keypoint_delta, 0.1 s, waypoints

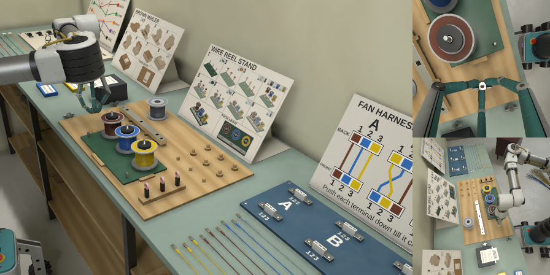R -360 670 1317, 0 100 0, -97 0 23, 12, tips 0 -10 199, 12 7 200, -11 7 200. Base. Camera 747, 2 50 86, 100 -5 0

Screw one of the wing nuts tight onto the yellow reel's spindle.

R530450460488500503512500497t500510496i486492495m514491495 B500500500
